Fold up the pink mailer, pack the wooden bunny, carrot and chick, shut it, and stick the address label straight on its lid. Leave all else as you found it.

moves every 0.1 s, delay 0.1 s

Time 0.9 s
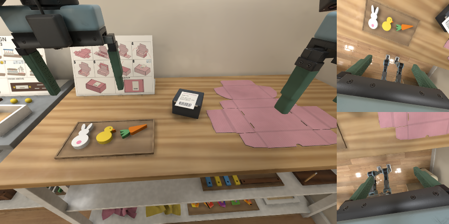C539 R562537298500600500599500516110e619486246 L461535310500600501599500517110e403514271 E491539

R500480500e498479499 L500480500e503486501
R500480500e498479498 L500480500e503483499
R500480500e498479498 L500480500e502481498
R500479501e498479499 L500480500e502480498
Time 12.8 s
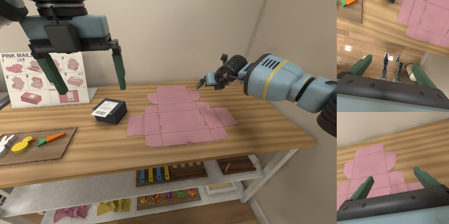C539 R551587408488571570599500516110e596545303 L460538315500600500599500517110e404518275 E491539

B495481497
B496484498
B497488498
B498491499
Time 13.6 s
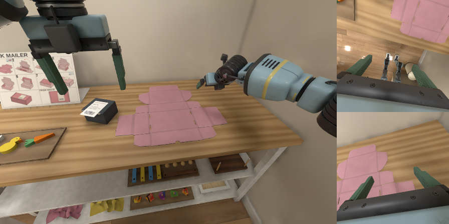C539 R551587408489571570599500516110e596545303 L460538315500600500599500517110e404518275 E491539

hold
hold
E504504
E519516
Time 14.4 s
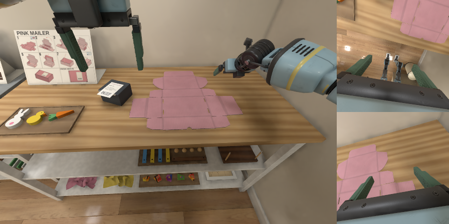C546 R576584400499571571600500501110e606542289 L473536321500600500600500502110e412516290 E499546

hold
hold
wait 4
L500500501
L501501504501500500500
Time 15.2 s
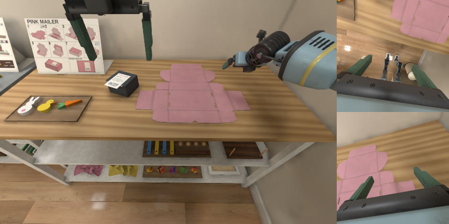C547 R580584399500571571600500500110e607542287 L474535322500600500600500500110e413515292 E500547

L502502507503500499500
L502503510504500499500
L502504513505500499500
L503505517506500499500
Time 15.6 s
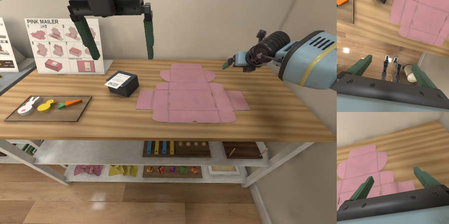C547 R580584399500571571600500500110e607542287 L475536326501600506600499500110e413516292 E500547

L503506521508501499500
L503506524510501499500
L503506527511501499500
L503505531512502499500
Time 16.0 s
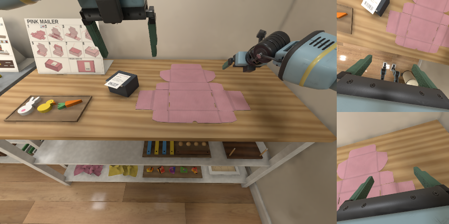C547 R580584399500571571600500500110e607542287 L476539336503598519600498499110e414518293 E500547

L502504534514503500500
L501503536515503500500
L500502539516503501500
L498501541518504503500
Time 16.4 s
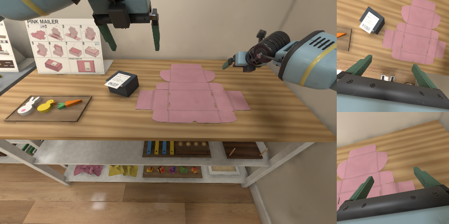C547 R580584399500571571600500500110e607542287 L477540352503592539600499494110e415520294 E500547

L498499543520505505500
L497496544521506506500
L496493544521507508500
L495491543522508510500
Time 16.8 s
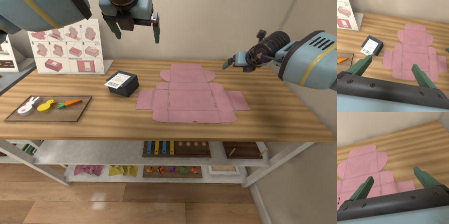C547 R580584399500571571600500500110e607542287 L476539370500577564599511487110e415522294 E500547

L496489542523509512500e501511503
L496486540524510515500e500513503
L498483538525510517500e502509503
L499481535525511520500e501507502
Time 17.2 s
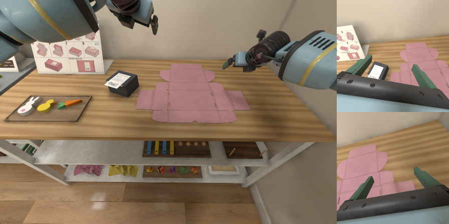C547 R580584399500570571600500500110e607542287 L474533388497551586591537482110e416526296 E500547

L502481531524512523500e502510503
L505479527524512525500e502510503
L509481522524512527500e502511503
Re500502500 L513482517524512529500e502511502
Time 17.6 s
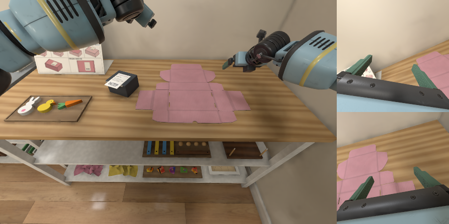C547 R580584399500571571600500500110e607542287 L476524399501518598568573486110e418529297 E500547

L517484513523513531500e503511503
L522487508523513533500e502511502
L526496504522513535500e502511502
L530499500521513536500e504510503
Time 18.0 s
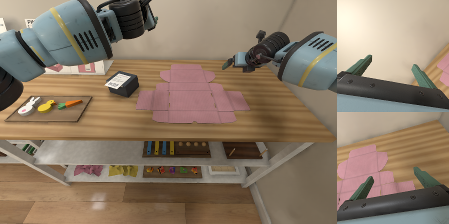C547 R580585398500571571600500500110e607543287 L485520404518489598524597506110e419534298 E500547

L533501495521513537500e502508501
L535510492520513537500e504509502
L536515490520513537500e505508502
L535518487519513538500e503508501
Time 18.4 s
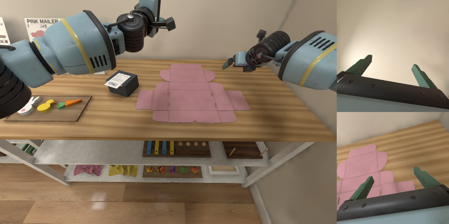C547 R580584399500570571600500500110e607543287 L500522401545478586474590536110e421537299 E500547

L534526486518513538500e504506501
L531528486517513537500e505505501
L527534486515512537500
L522539488514511538500
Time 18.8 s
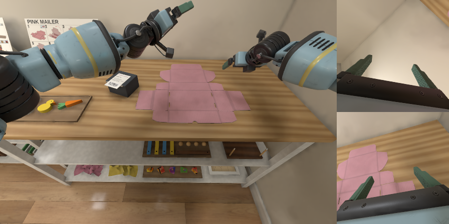C547 R580584399500571571600500500110e607543287 L513535395569492572442552562110e423539299 E500547

L516540490513511537500
L509542492511510536500e505505501
L502543495510509536500e505502500
L496542498510507535500e506501501
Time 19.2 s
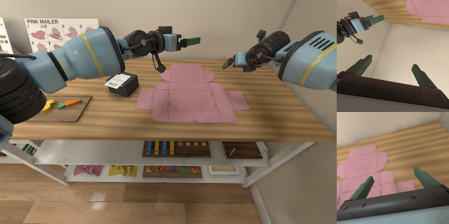C547 R580584399500571571600500500110e607543287 L518553392576520562436505577110e425540300 E500547

L490539500509506534500e506500501
L485539502507505533500e505502500
L480534504507504532500e506499501
L476532505506502531500e505500501
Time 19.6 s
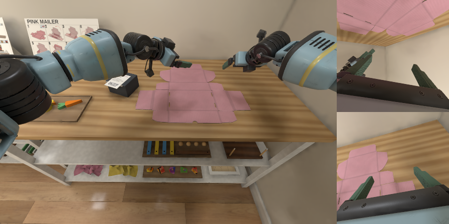C547 R580584399500571571600500499110e607543287 L512569392563548561450466579110e427541300 E500547

L474526507505501529500e505501500
L472524507504501527500e506500501
L472518508504500525500e505499500
L472514507504499524500e504500500
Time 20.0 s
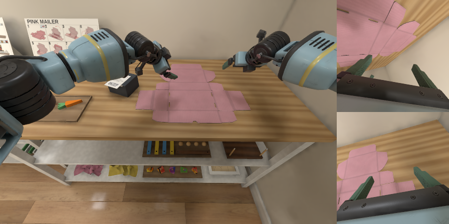C547 R580584399500570571600500500110e607543287 L500579396541565565469443576110e429541300 E500547

L472512507503499522500e505501501
L474508507503499520500e504500500
L476506506503499518500e503500500
L478504504502498516500e503500500
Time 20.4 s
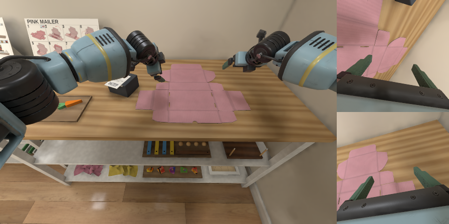C547 R580584399500571571600500500110e607543287 L489583398519571568487433573110e431541300 E500547

L480501504502498514500e503499500
L484501503501498511500e503501500
L486502503501498509500e502502500
L490500502501499507500e502501501
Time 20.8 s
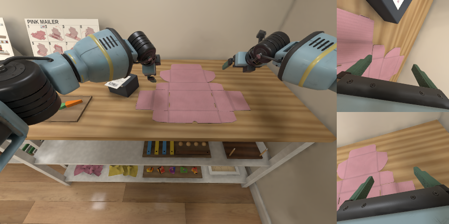C547 R580584399500571571600500500110e607543287 L481584400505571570497430571110e432542300 E500547

L493499501501499505500
L496499501500499503500
hold
L499500500
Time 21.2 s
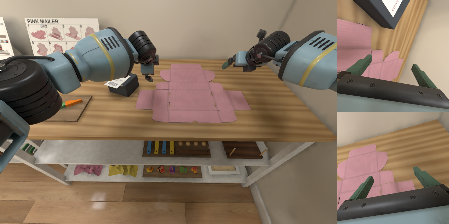C547 R580584399500571571600500500110e607543287 L479584400500571570500430571110e433542300 E500547

hold
hold
R501510502500500500478 L499509502501500500478
R502520504500500500460 L498519504501500500460
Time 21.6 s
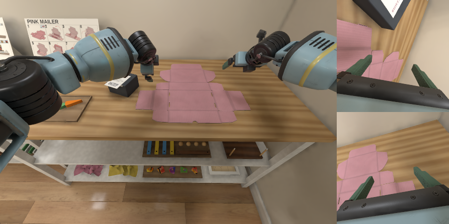C547 R580585399500570571600500500110e607543288 L479585401500571571500429571103e432542300 E500547

R502525505500500500460 L498524505500500500463
R502523505500500500460 L498522505500500500460
R502523504500500500462 L498522504500500500470
R502523504500500500460 L498522504500500500462
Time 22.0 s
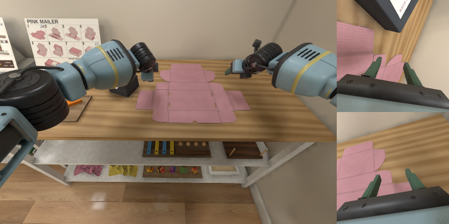C547 R581596401500571571600501500053e604548289 L478595403500571571500429571045e435548300 E500547

R503523505500500500469 L498522505
R503524505500500500462 L498522505500500500469
R502523505 L498522505
R502521504 L498520504
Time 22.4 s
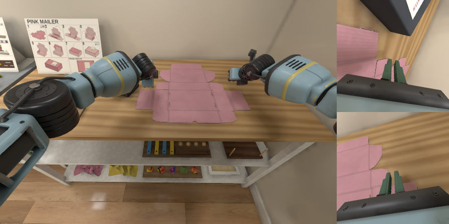C547 R582606403500571571600501500000e601554290 L477604405500571571500429571000e439553300 E500547

R501514502 L499512502501500500500
hold
L499500500
hold
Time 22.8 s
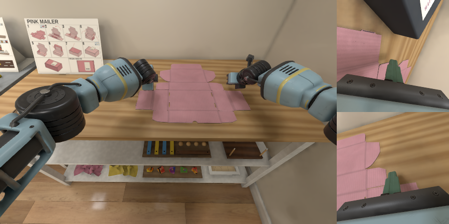C547 R582609404500571571600501500000e599556291 L477608405500570571500429570000e440555300 E500547

R500502500 L500502500
R499513501 L501512499
R497525502 L502521497
R498525502 L502522498
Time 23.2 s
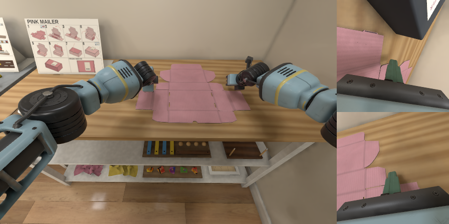C547 R582615404500571571600501500000e597558291 L477612405500570571500429570000e441558299 E500547

R500515501500500499500 L501515500
R500508500 L501507500
hold
hold
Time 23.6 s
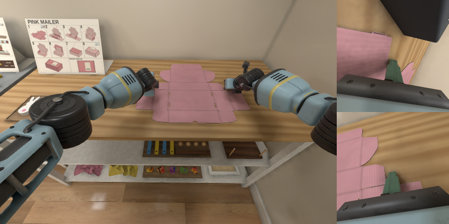C547 R582617405500570572600500500000e596560292 L477616405500570572500428570000e443560299 E500547

R498505495 L503502496
R495502489 L504501490
R490501479 L499501481
R486501472 L492501472
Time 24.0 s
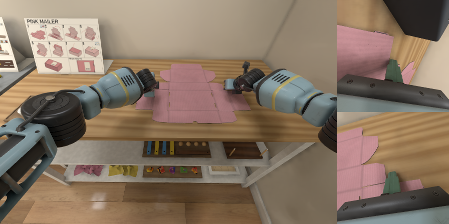C547 R580617400501570572600499499000e601558289 L478615401500570572500428570000e436558299 E500547

R485501469 L486502469
R485501470 L486504469
R486502471e519495488 L486504470
R486502471 L486504470
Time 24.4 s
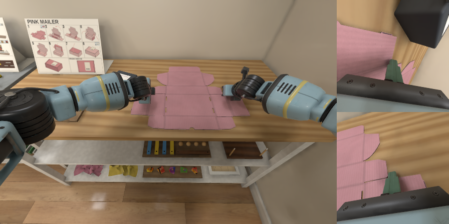C547 R574616388501570571600500499000e610557284 L472615388500569572500428569000e418556298 E500547

R486502471 L486504470
R486501472 L486504470
R486501472 L486504470
R486501471 L486504470
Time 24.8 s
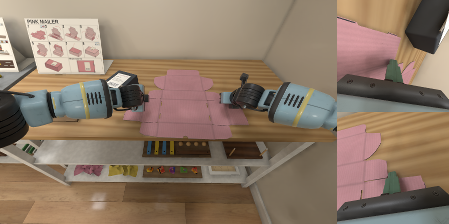C547 R568617375501570571600500500000e616557280 L467615376501569572500428569000e406555294 E500547

R486501471 L486504470
R486501472 L487504470
R486501472 L487504470e479497489
R487501473 L487504470e480496489
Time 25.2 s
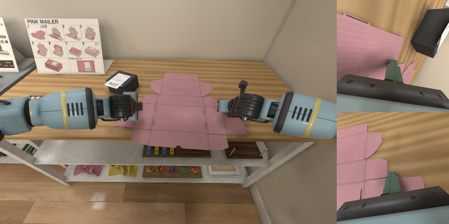C547 R563617363500570571600500500000e620558276 L462615364500570572500428570000e397554290 E500547

R492501479 L491504477
R497501486 L496504484
R500501490 L499504488
R501502491 L500503489
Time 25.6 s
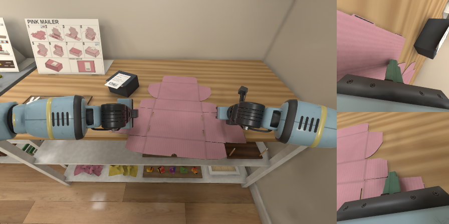C547 R560617356500570571600500500000e622558274 L459615357500569572500428569000e392554287 E500547

R501502494 L500504492
hold
R500502500
hold
R500502500499500500500 L499502499498500500500
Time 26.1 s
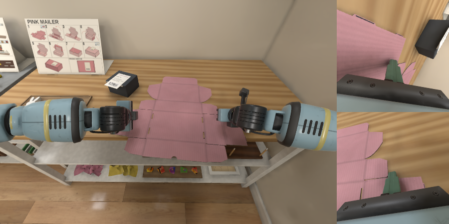C547 R561617354500571571600500500000e622558273 L460615355500569572500428569000e392554287 E500547

R500502501494501500500 L499498504494501501500
R500502501488503500500 L500493509489502501500
R500503501485503501500 L500493515486503501500
R500503501485503501500 L500498516485503501500
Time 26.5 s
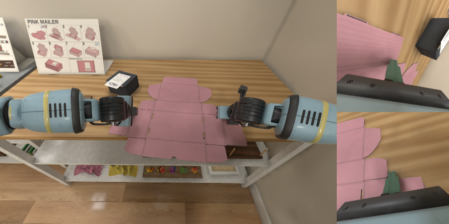C547 R561617354502580560600500497000e620556276 L459613358501578562503438578000e394550288 E500547

R500503501485503501500 L501501516484503500500
R499502501485503501500 L500501516484503500500
R499502500485503501500e487492512 L500500517485503500500
R499502500487502501500 L501502515486503501500
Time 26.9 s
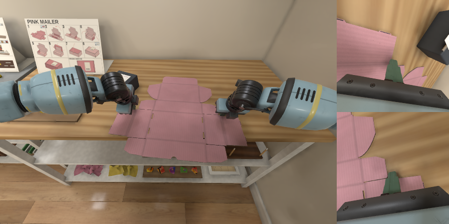C547 R561618354503591541600500492000e615552281 L459614365503591542507458590000e401547292 E500547

R499501500492501501500 L501504509491502500500
L501507502496501500500
L499508499
L499508498
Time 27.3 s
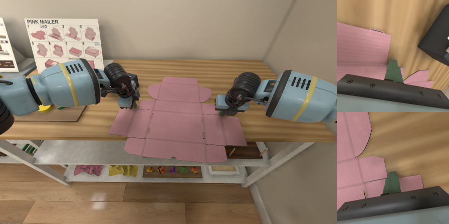C547 R561618354503594534600500491000e613552283 L460616368503594534509466594000e406549294 E500547

L499505492501498500500
L499503484500497500500
R498501499500498500500 L498503479499496500500
R496501497500496500500 L497503478499496500500e488495495
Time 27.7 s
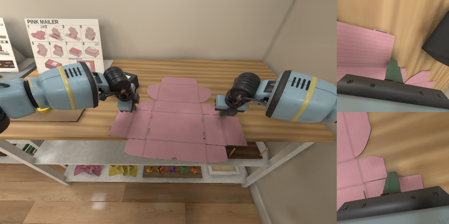C547 R560618354503594534600500492000e613552283 L459617363502594535505465594000e402548293 E500547

R494501495500494500500 L497503478500496500500
R494501495500494500500 L498503479500496500500
R496501496 L498503486
L500503494
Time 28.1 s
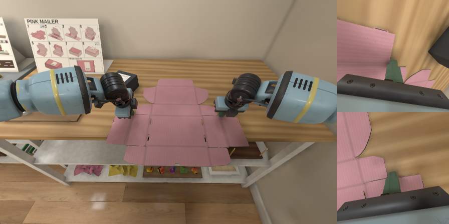C547 R559617352501594534600499499000e614552282 L458616355501593536501464593000e398546291 E500547

hold
hold
R501494503 L498496501
R502486505499499501512 L496489502
R493479502497500501500 L502480492500500499500
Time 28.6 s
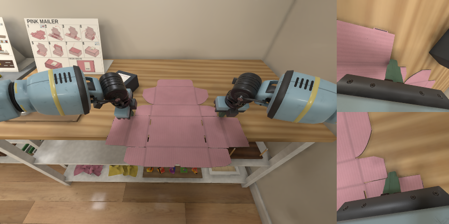C547 R559615353500594534600500500000e614550282 L457614356501594535501465594000e398545291 E500547

R481480493494500500531 L512478475501500497500
R468486487492500500500 L520485461502500496500
R461495483490500500525 L523494454502499495500
R459501482489500500500 L525499452501499495500e495499497
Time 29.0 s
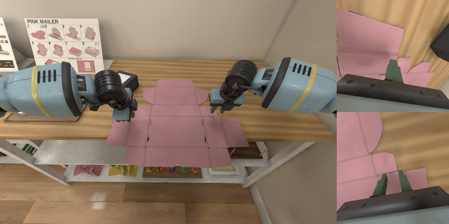C547 R547609349500597523600500500045e607548287 L465608341506593538498462593000e393543288 E500547

R459501483488500500525 L526499451502500495500e498499499
R459500482488500500500 L526499451502500495500e501501501
R459502482489500500515 L525500450502500494500
R466512485491500500500 L525499451502500494500
